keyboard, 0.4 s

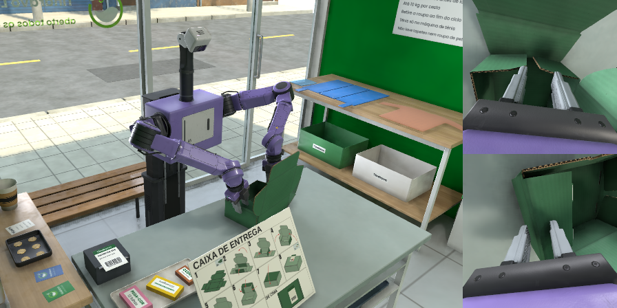R 88 915 1399, 25 92 31, 58 -40 71, 36. L 240 915 1569, 14 98 -11, 76 -18 -62, 43. Base. Camera 1001, 2 44 90, 100 -5 0

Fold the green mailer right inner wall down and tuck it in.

R> d1 f8 w2 k12 j9 x1 L> i1
